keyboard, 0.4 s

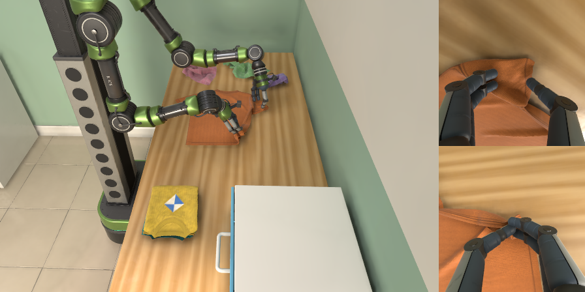R 70 925 1125, 54 84 -2, -5 1 -100, 0, tips 0 -3 140, 12 3 143, -12 7 144. L 186 952 1362, 0 100 0, 38 0 -92, 48, tips 0 33 146, 12 -32 146, -12 -32 147. Base. Camera 1765, -1 67 74, 100 1 0

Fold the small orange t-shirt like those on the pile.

L> f10
